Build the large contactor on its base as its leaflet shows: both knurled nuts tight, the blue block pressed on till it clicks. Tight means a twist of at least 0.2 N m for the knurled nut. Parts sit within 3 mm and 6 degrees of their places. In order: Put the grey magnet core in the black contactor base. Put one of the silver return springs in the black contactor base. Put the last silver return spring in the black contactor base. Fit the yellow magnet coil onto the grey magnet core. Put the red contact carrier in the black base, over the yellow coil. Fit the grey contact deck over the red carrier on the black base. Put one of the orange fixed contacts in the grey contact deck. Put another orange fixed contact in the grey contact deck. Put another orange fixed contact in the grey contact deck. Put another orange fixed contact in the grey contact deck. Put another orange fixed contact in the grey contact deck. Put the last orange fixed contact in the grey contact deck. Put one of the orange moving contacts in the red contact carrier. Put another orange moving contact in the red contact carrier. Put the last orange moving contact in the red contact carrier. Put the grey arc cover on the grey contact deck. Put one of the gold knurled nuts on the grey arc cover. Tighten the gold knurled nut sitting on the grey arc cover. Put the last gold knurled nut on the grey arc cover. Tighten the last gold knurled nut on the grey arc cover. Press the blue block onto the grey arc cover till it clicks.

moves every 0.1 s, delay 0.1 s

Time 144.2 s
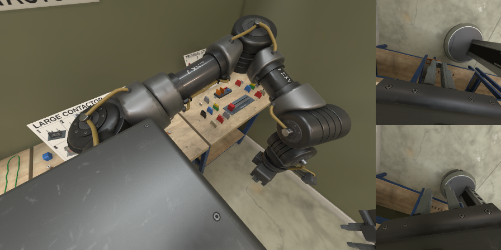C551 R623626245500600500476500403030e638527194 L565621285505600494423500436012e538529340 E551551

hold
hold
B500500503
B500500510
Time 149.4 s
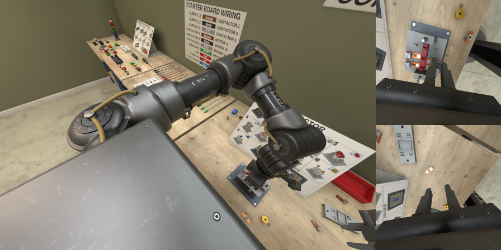C551 R623626245500600500476500403030e638527194 L566636285505600495423500436012e541542339 E551551

hold
hold
hold
L500499501
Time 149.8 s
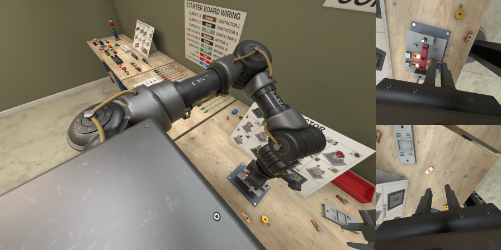C551 R623626245500600500476500403030e638527194 L566636285505600495423500436012e541542339 E551551

hold
hold
hold
L500504499
L500508499499501501500
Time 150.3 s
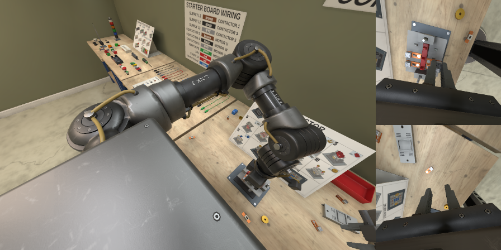C551 R623626245500600500476500403030e638527194 L566636285505600495423501436012e541542340 E551551

L500510499
L500509500
L500506500
hold
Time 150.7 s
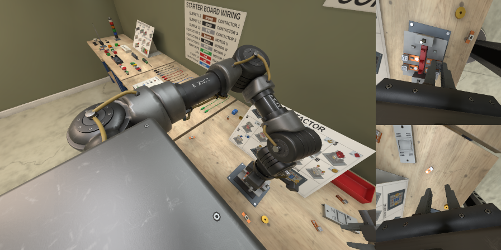C551 R623626245500600500476500403030e638527194 L566640285504600494422499437012e541545339 E551551

hold
hold
hold
R504498502500506500495 L500500500500500500518
R510496505500514500500 L500498500
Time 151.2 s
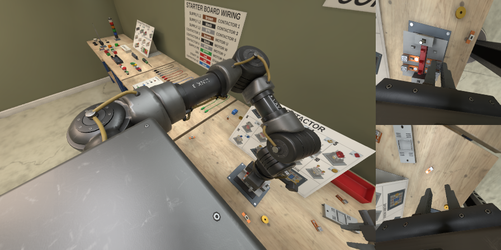C551 R624626245500600500473500404026e638527194 L566640285504600494422499437012e541545339 E551551

R517499509500524500500 L499487503
R521505511500530500500 L497476507
R524509512500534500500 L492468519
R525510513500535499500 L486467531501500501500
